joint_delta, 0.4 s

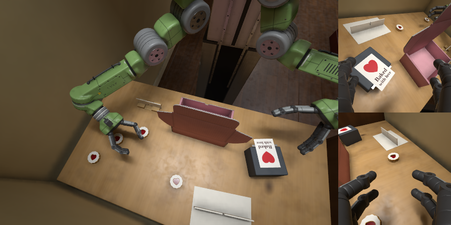R joints 42 -10 65 26 101 -127 30, 483 -280 928, 32 80 -51, 92 -40 -5, 60, tips 18 -38 147, 18 38 147, -18 38 147, -18 -38 147. L joints 69 -67 79 86 126 -164 84, 292 247 1005, 50 -62 -60, -58 -76 30, 126, tips 18 74 147, 18 -74 147, -18 -74 147, -18 74 147. Torso joints 791. Base. Camera 589 -51 1561, -39 -19 -90, -32 95 -6

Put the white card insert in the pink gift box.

R503495505502503496501501t500500500i500500500m500500500r500500500 L505492506499505493499500 B519505500
